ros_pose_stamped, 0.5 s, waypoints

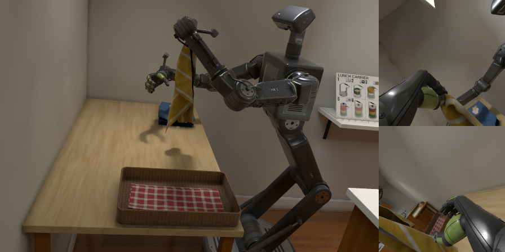R 577 -101 296, -35 93 -9, 94 35 -1, 51, tips 15 14 125, 21 80 125, 4 80 126, -12 81 122, -27 82 109. L 483 28 531, -12 -70 -71, 11 70 -71, 0, tips 14 -40 125, 21 -51 126, 6 -51 127, -12 -47 121, -28 -49 109. Base. Camera 668 1410 722, -15 -91 -38, -98 11 13
right_pose: {position: {x: 0.5767, y: -0.1006, z: 0.2965}, orientation: {x: -0.421, y: -0.605, z: -0.382, w: 0.558}}
right_gripper: {position: 0.0515}
right_thumb: {thumb_x: 0.0151, thumb_y: 0.0138, thumb_z: 0.1246}
right_index: {index_x: 0.0210, index_y: 0.0800, index_z: 0.1252}
right_middle: {middle_x: 0.0041, middle_y: 0.0805, middle_z: 0.1255}
right_ring: {ring_x: -0.0122, ring_y: 0.0805, ring_z: 0.1219}
right_little: {little_x: -0.0272, little_y: 0.0824, little_z: 0.1089}
left_pose: {position: {x: 0.4833, y: 0.0279, z: 0.5314}, orientation: {x: -0.074, y: -0.921, z: 0.381, w: 0.033}}
left_gripper: {position: 0.0000}
left_thumb: {thumb_x: 0.0141, thumb_y: -0.0397, thumb_z: 0.1248}
left_index: {index_x: 0.0208, index_y: -0.0510, index_z: 0.1258}
left_middle: {middle_x: 0.0056, middle_y: -0.0509, middle_z: 0.1266}
left_ring: {ring_x: -0.0121, ring_y: -0.0472, ring_z: 0.1212}
left_little: {little_x: -0.0280, little_y: -0.0489, little_z: 0.1095}
base: {forward: 0.0000, left: 0.0000, turn_left: 0.000}

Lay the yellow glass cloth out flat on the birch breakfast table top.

right_pose: {position: {x: 0.5927, y: -0.0670, z: 0.3020}, orientation: {x: -0.369, y: -0.638, z: -0.333, w: 0.588}}
right_gripper: {position: 0.0518}
right_thumb: {thumb_x: 0.0152, thumb_y: 0.0135, thumb_z: 0.1246}
right_index: {index_x: 0.0210, index_y: 0.0802, index_z: 0.1252}
right_middle: {middle_x: 0.0041, middle_y: 0.0806, middle_z: 0.1255}
right_ring: {ring_x: -0.0122, ring_y: 0.0807, ring_z: 0.1220}
right_little: {little_x: -0.0272, little_y: 0.0825, little_z: 0.1089}
left_pose: {position: {x: 0.4829, y: 0.0282, z: 0.5318}, orientation: {x: -0.074, y: -0.921, z: 0.381, w: 0.033}}
left_thumb: {thumb_x: 0.0192, thumb_y: -0.0728, thumb_z: 0.1085}
left_index: {index_x: 0.0192, index_y: -0.0312, index_z: 0.1168}
left_middle: {middle_x: 0.0051, middle_y: -0.0400, middle_z: 0.1208}
left_little: {little_x: -0.0275, little_y: -0.0492, little_z: 0.1094}
base: {forward: -0.0001, left: 0.0000, turn_left: 0.000}
